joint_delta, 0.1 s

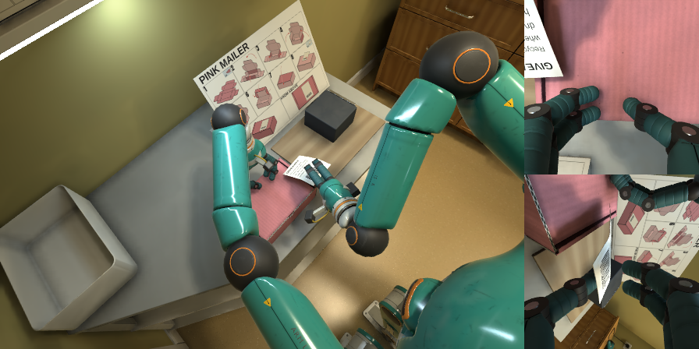R joints 147 29 -115 126 66 -97 132, 487 -70 151, 79 -36 -49, 57 12 81, 22, tips 0 -21 144, 12 19 147, -12 19 147. L joints 112 23 -62 38 91 -103 -48, 599 20 89, -25 -7 -97, -4 100 -6, 23, tips 0 20 145, 12 -21 146, -12 -19 146. Torso joints 386. Base. Camera 291 210 792, 40 -25 -88, -68 -73 -10

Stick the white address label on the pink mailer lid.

R521613498544509534434499t500502501i500500500m500501500 L497513506533502488524510t500506502i500500500m500492503 B500500500
